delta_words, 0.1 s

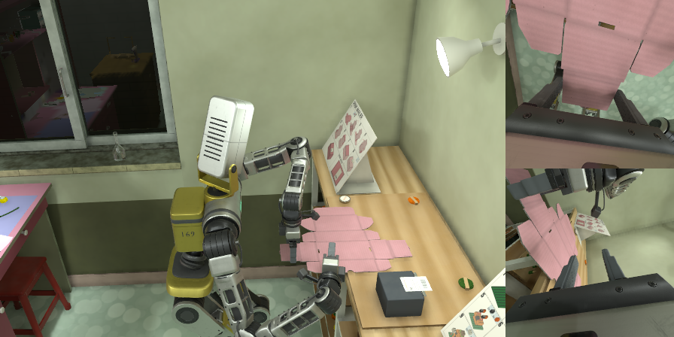R 212 998 1168, 19 0 98, 0 -100 0, 45. L 94 1097 1304, 0 100 0, 1 0 -100, 95. Base. Camera 1121, -2 50 87, 100 4 0

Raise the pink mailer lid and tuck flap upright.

L right 0 tipaway 0 close 6 B500500500
